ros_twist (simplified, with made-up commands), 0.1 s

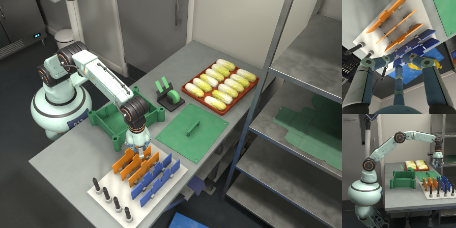R 610 -50 224, 0 0 -100, 92 38 0, 21, tips 0 -20 146, 15 9 146, -15 9 146. Base. Camera 1104 -469 1152, -42 53 -74, 78 63 1

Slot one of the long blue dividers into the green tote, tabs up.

twist: {linear: {x: 0.068, y: -0.029, z: -0.069}, angular: {x: 0.00, y: -0.04, z: -0.48}}
gripper: {position: 0.026}
thumb: {thumb_x: 0.000, thumb_y: 0.000, thumb_z: 0.000}
index: {index_x: 0.000, index_y: 0.000, index_z: 0.000}
middle: {middle_x: 0.000, middle_y: 0.000, middle_z: 0.000}
cmd_vel: {linear: {x: 0.000, y: 0.000}, angular: {z: 0.00}}
